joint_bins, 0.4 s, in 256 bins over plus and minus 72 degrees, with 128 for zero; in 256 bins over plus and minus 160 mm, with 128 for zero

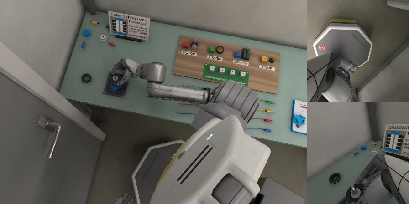R joints -10 26 -20 123 2 -52 87, 526 -247 867, 40 60 -69, 79 -61 -6, 28, tips 13 17 134, 17 75 136, 7 49 68, -12 46 60. L joints -22 34 -15 89 -95 78 -108, 216 182 728, -13 -99 2, 16 0 99, 104, tips 9 10 133, 25 -112 135, 6 -113 135, -11 -113 131. Torso joints 795. Base. Camera 162 35 1920, 14 -25 -96, -85 -52 1

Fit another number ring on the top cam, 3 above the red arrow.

129 128 127 129 127 124 128 75 127 121 128 127 134 129 128 128 128 128 128 128 128 128 128 128 128 128 128 255 128 128 128 128 128 128 128 128 128 128 128 128 128 128 128 128
